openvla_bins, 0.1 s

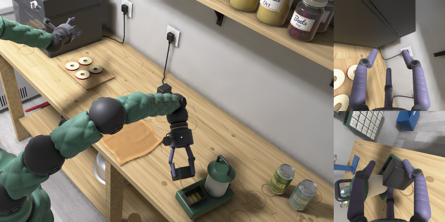R 67 211 1137, 15 97 -17, -99 15 -1, 70. L -444 -401 1571, 10 -50 86, 14 -85 -51, 63. Camera 1042, 12 -73 -67

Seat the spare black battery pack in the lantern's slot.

131 131 126 119 130 118 152 128 128 128 128 128 128 158
